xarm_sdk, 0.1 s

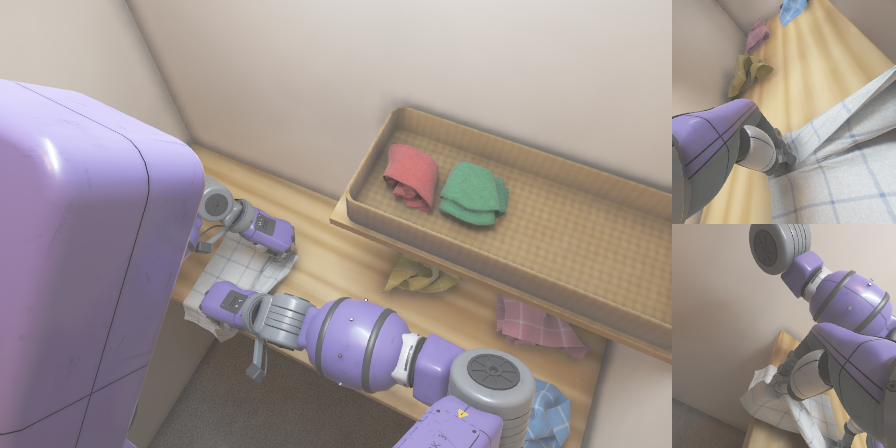R 284 134 894, 1 26 -96, 4 96 26, 0, tips 16 44 124, 22 54 127, 4 47 124, -12 47 122. L 462 139 814, 4 7 -100, -29 95 6, 0, tips 14 -57 119, 22 -46 124, 4 -46 125, -13 -47 121. Base. Camera 132 -212 1748, 42 26 -87, 44 -90 -5
right.set_servo_cartesian([284.2, 134.5, 894.1, 164.8, 0.1, 177.6])
right.set_gripper_position(0)
right.move_thumb(16.0, 44.3, 123.8)
right.move_index(21.9, 53.7, 126.6)
right.move_middle(3.9, 46.8, 124.2)
right.move_ring(-12.5, 47.3, 122.1)
left.set_servo_cartesian([462.4, 139.3, 814.3, 176.8, 3.3, -163.1])
left.set_gripper_position(0)
left.move_thumb(13.6, -56.8, 118.9)
left.move_index(21.6, -45.6, 124.0)
left.move_middle(3.7, -46.3, 124.8)
left.move_ring(-12.7, -46.6, 121.3)
base.move(0.0, 0.0, 0.0)

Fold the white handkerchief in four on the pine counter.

right.set_servo_cartesian([283.7, 142.2, 895.1, 165.8, 0.0, 178.4])
right.set_gripper_position(5)
right.move_thumb(21.7, 85.5, 96.1)
right.move_index(18.0, 22.9, 110.1)
right.move_middle(5.4, 35.6, 117.0)
right.move_ring(-12.5, 47.2, 122.1)
left.set_servo_cartesian([464.9, 147.1, 813.3, 177.1, 3.1, -163.6])
left.move_thumb(20.6, -83.5, 99.6)
left.move_index(17.6, -21.5, 110.3)
left.move_middle(5.5, -33.6, 117.3)
left.move_ring(-12.7, -46.3, 121.4)
base.move(0.0, 0.1, 0.0)
